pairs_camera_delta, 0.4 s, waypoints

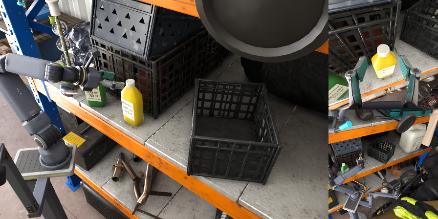R -179 -108 979, 72 3 70, 58 54 -62, 68. Camera 1911, 1 -76 -65

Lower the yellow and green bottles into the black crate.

position x=+11 y=+1 z=+10 rotation rx=+0.0 ry=+0.6 rz=+0.0
